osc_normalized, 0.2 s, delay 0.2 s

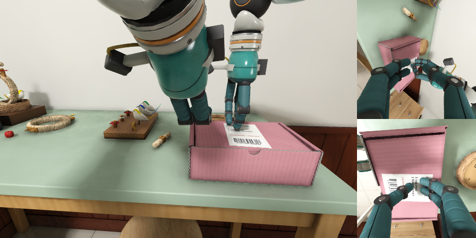R 569 -94 97, 0 0 -100, 100 -1 0, 13, tips 0 -15 146, 12 15 147, -12 15 147. L 468 -5 168, 79 -21 -57, 58 0 81, 24, tips 0 21 145, 12 -20 147, -12 -20 146. Base. Head 5 19. Camera 198 8 224, 94 8 -33, 8 -100 0

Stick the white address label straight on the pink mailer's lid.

[0.000, -0.027, -0.045, 0.000, 0.000, 0.000, 0.80, 0.000, 0.000, 0.000, 0.000, 0.000, 0.000, 0.000, 0.000, 0.000, 0.000, 0.000, 0.000, 0.000, 0.000, 0.000, 0.62, 0.000, 0.000, 0.000, 0.000, 0.000, 0.000, 0.000, 0.000, 0.000, 0.000, 0.000, 0.000, 0.000, 0.000]
